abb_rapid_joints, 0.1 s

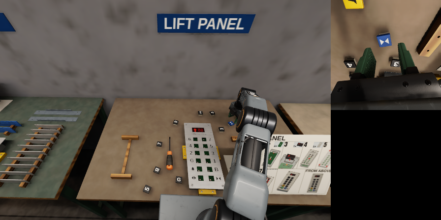R joints 22 67 50 0 63 46, 632 -235 72, 0 0 -100, -93 -37 0, 46. Torso joints 579. Base. Camera 21 170 758, 70 3 -72, 4 -100 0
MoveAbsJ [22.3,67.2,49.8,-0.1,62.9,45.9], vmax, fine, tool0;
g_MoveTo 45.6;
Set_torso [578.7];
Set_base [0.0,0.0,0.0];

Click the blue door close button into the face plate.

MoveAbsJ [22.1,68.6,49.3,-0.4,61.3,46.3], vmax, fine, tool0;
Set_base [0.2,0.0,0.0];
